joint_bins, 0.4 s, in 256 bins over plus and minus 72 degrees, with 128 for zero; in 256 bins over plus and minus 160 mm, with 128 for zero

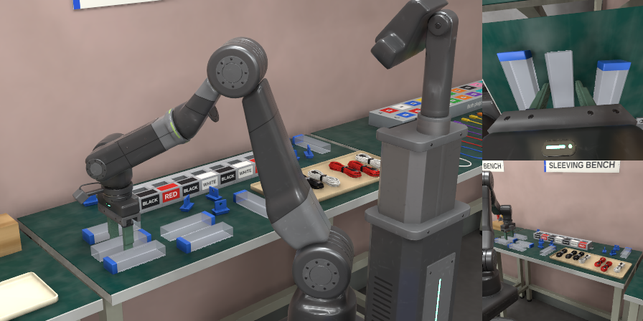R joints -38 30 88 0 61 -52, 467 240 13, 0 0 -100, 100 1 0, 51. Torso joints 227. Base. Camera -789 907 739, 73 -59 -35, -63 -77 -1

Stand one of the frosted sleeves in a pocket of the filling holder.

126 122 124 119 142 132 127 128 128 128 128
